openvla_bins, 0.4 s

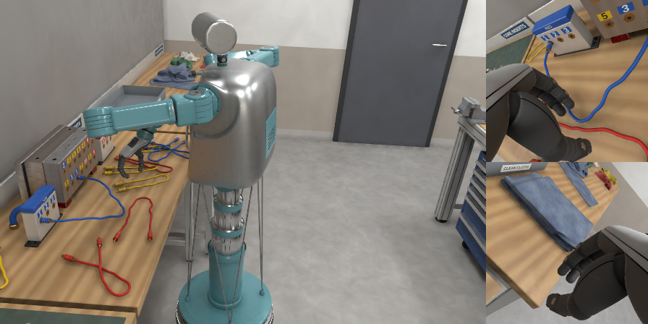R -178 -338 2158, -4 89 45, -8 -45 89, 28, tips 15 26 124, 21 68 126, 4 68 125. L -413 35 1582, 0 88 48, 73 -33 60, 45, tips 15 -16 125, 21 -77 125, 4 -77 125. Base. Camera 919, 4 -89 -45

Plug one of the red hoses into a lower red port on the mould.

128 128 128 128 128 128 73 128 128 128 128 128 128 128 128 128 128 128 128 128 128 128 120 128 128 128 128 128 128 128 128 128 142 35 115
